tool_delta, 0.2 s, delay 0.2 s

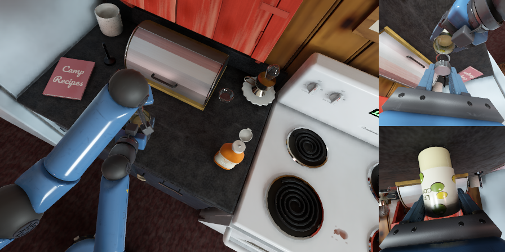R -108 658 320, 16 42 89, -98 0 18, 73. L -111 531 316, -12 90 41, -96 0 -29, 36. Camera 756, 10 90 41, 99 -10 0

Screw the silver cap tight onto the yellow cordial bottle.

R501500500500500500490 L502499504500500500490
